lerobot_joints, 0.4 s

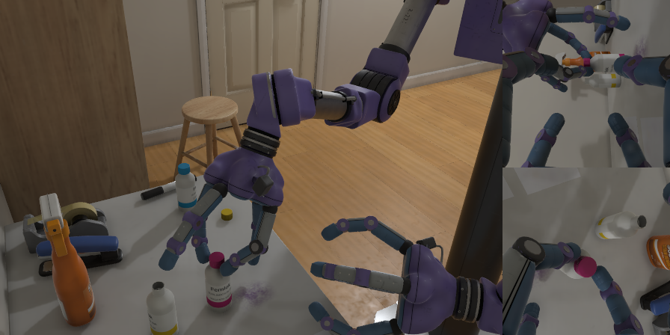R joints 41 2 73 29 -93 119, 839 -282 103, 57 -2 -82, -3 -100 0, 25, tips 0 -23 179, 115 0 177, 1 22 179, -115 0 177. L joints 38 -11 46 104 -74 -31, 764 -126 105, 33 -94 -2, -67 -22 -71, 92, tips 0 56 179, 56 0 179, 0 -56 179, -56 0 179. Camera 1252 100 623, -68 -51 -53, -60 80 -1
{"right_j1.pos": 40.6, "right_j2.pos": 2.1, "right_j3.pos": 72.6, "right_j4.pos": 29.2, "right_j5.pos": -93.5, "right_j6.pos": 119.0, "right_grip.pos": 13, "right_thumb_x.pos": 0.0, "right_thumb_y.pos": -22.7, "right_thumb_z.pos": 179.1, "right_index_x.pos": 114.9, "right_index_y.pos": 0.1, "right_index_z.pos": 177.0, "right_middle_x.pos": 1.0, "right_middle_y.pos": 21.6, "right_middle_z.pos": 178.8, "right_ring_x.pos": -114.7, "right_ring_y.pos": 0.4, "right_ring_z.pos": 177.2, "left_j1.pos": 37.5, "left_j2.pos": -11.3, "left_j3.pos": 45.5, "left_j4.pos": 103.7, "left_j5.pos": -74.3, "left_j6.pos": -31.1, "left_grip.pos": 47, "left_thumb_x.pos": 0.0, "left_thumb_y.pos": 55.9, "left_thumb_z.pos": 178.6, "left_index_x.pos": 55.8, "left_index_y.pos": -0.1, "left_index_z.pos": 178.8, "left_middle_x.pos": -0.2, "left_middle_y.pos": -55.8, "left_middle_z.pos": 179.0, "left_ring_x.pos": -55.6, "left_ring_y.pos": 0.3, "left_ring_z.pos": 179.1}

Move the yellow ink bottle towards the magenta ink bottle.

{"right_j1.pos": 40.6, "right_j2.pos": 2.2, "right_j3.pos": 72.9, "right_j4.pos": 29.4, "right_j5.pos": -93.7, "right_j6.pos": 119.1, "right_grip.pos": 22, "right_thumb_x.pos": 0.0, "right_thumb_y.pos": -31.0, "right_thumb_z.pos": 178.9, "right_index_x.pos": 141.3, "right_index_y.pos": 0.1, "right_index_z.pos": 161.8, "right_middle_x.pos": 0.6, "right_middle_y.pos": 30.9, "right_middle_z.pos": 178.6, "right_ring_x.pos": -140.6, "right_ring_y.pos": 0.3, "right_ring_z.pos": 161.8, "left_j1.pos": 37.5, "left_j2.pos": -11.3, "left_j3.pos": 45.5, "left_j4.pos": 103.7, "left_j5.pos": -74.3, "left_j6.pos": -31.1, "left_grip.pos": 47, "left_thumb_x.pos": 0.0, "left_thumb_y.pos": 56.5, "left_thumb_z.pos": 178.4, "left_index_x.pos": 56.1, "left_index_y.pos": -0.1, "left_index_z.pos": 178.6, "left_middle_x.pos": -0.1, "left_middle_y.pos": -55.7, "left_middle_z.pos": 179.1, "left_ring_x.pos": -55.5, "left_ring_y.pos": 0.4, "left_ring_z.pos": 179.2}
